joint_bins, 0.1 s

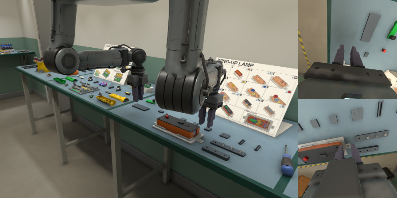R joints -12 3 -17 103 -6 -91 24, 338 -141 877, 0 0 -100, 0 -100 0, 26. L joints -19 -3 5 111 -33 -92 -62, 313 223 892, 0 0 -100, 100 1 0, 23. Torso joints 608. Base. Camera -362 -514 1245, 67 66 -34, 70 -71 0

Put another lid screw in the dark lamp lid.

125 126 141 126 125 132 118 70 128 128 128 128 128 128 128 62 128 128 128 128
